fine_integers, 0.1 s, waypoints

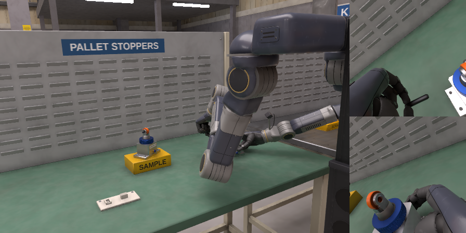R 470 -78 37, 6 91 -42, 100 -6 0, 59, tips 15 9 125, 24 84 126, 6 84 125, -10 42 56, -22 42 51. L 476 58 99, 0 -4 -100, -100 0 0, 0, tips 17 -35 106, 19 -53 108, 6 -45 63, -10 -42 56, -22 -42 51. Base. Camera -445 729 455, 86 -47 -22, -49 -87 -4
47008,-7777,3700,-15799,-14792,-10066,5928,1487,945,12471,2361,8385,12566,646,8362,12471,-978,4246,5594,-2198,4174,5116,47601,5809,9924,22064,-22001,428,0,1727,-3524,10628,1936,-5333,10759,642,-4454,6292,-1030,-4186,5608,-2197,-4182,5052,0,0,0

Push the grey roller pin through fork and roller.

47002,-7843,3703,-15824,-14774,-10113,4433,1506,2346,12372,2328,7779,12555,711,7511,12337,-985,4263,5564,-2135,4091,5192,48009,1085,9410,22033,-21995,519,35,1767,-4002,10420,2002,-4901,10528,642,-4456,6284,-959,-4132,5676,-2157,-4184,5034,-17,-14,-1
